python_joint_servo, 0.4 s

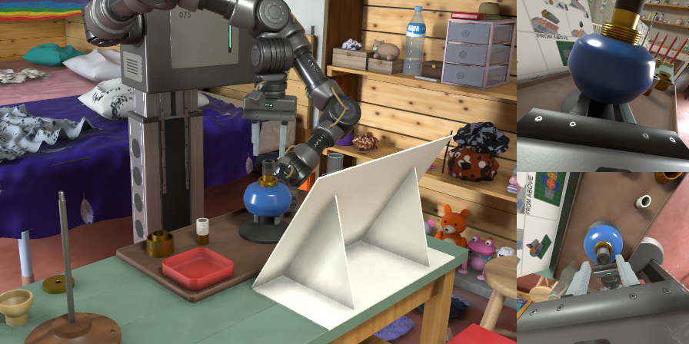R joints 110 8 -118 86 -66 22 -149, 566 -96 203, 0 0 -100, -69 -73 0, 46. L joints 47 13 -104 83 37 -19 -127, 563 -95 42, 70 -70 -14, -71 -70 0, 36. Torso joints 716. Camera 1628 -883 592, -77 55 -32, 58 82 2
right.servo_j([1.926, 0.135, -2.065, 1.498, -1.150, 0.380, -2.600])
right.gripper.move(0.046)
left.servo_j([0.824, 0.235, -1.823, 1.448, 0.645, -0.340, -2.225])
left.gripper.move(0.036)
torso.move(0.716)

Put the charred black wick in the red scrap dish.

right.servo_j([1.905, 0.133, -2.073, 1.491, -1.139, 0.364, -2.603])
left.servo_j([0.833, 0.239, -1.822, 1.458, 0.623, -0.355, -2.214])
left.gripper.move(0.022)
